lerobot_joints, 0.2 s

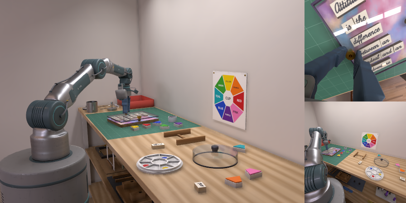R joints -42 60 44 -1 82 -96, 569 482 53, -7 -8 -99, -66 -75 10, 25. Torso joints 56. Base. Camera -107 -1209 414, 45 88 -16, 89 -46 -3
{"j1.pos": -42.0, "j2.pos": 59.9, "j3.pos": 43.6, "j4.pos": -0.5, "j5.pos": 82.2, "j6.pos": -96.4, "grip.pos": 27, "t1.pos": 56.1, "forward.pos": 0.0, "left.pos": 0.0, "turn_left.pos": 0.0}

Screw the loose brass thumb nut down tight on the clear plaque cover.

{"j1.pos": -41.4, "j2.pos": 59.8, "j3.pos": 44.0, "j4.pos": 2.7, "j5.pos": 81.5, "j6.pos": -65.6, "grip.pos": 17, "t1.pos": 56.1, "forward.pos": 0.1, "left.pos": -0.1, "turn_left.pos": 0.0}
